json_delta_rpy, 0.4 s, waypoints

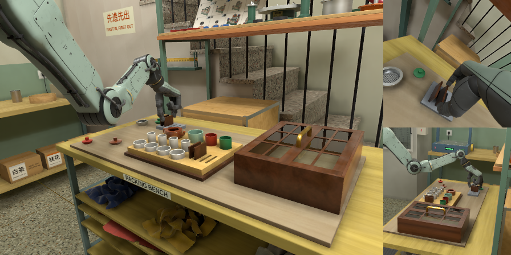R 767 163 70, 0 0 -100, 99 -16 0, 34, tips 19 20 149, 19 93 150, 8 53 89, -13 48 80. Base. Camera -151 -499 351, 82 49 -29, 50 -87 -5

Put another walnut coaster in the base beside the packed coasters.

{"arm": {"position": {"x": 0.5, "y": 0.2, "z": -8.1}, "rotation": {"roll": 0.0, "pitch": -0.1, "yaw": 0.0}, "grip": 0.14, "thumb": {"thumb_x": 0.8, "thumb_y": 19.2, "thumb_z": -3.2}, "index": {"index_x": 2.2, "index_y": -20.0, "index_z": -3.3}, "middle": {"middle_x": -0.3, "middle_y": -0.1, "middle_z": -3.6}, "ring": {"ring_x": 0.0, "ring_y": 0.4, "ring_z": -3.6}}}
